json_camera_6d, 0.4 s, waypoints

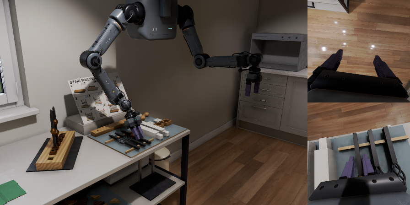R -84 207 1556, 41 90 -11, -67 22 -71, 25. L 613 -61 1623, 0 95 30, 74 -20 64, 94. Camera 698, 0 -95 -30
{"right": {"position": [-0.084, 0.207, 1.556], "rotation": [0.622, -0.368, -0.691, -0.666, 0.216, -0.714], "gripper": 0.025}, "left": {"position": [0.613, -0.061, 1.623], "rotation": [-0.671, -0.223, 0.707, 0.742, -0.197, 0.641], "gripper": 0.094}}

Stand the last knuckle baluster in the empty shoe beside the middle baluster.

{"right": {"position": [-0.084, 0.207, 1.556], "rotation": [0.622, -0.367, -0.691, -0.666, 0.216, -0.714], "gripper": 0.000}, "left": {"position": [0.612, -0.061, 1.623], "rotation": [-0.671, -0.223, 0.707, 0.742, -0.197, 0.641], "gripper": 0.094}}
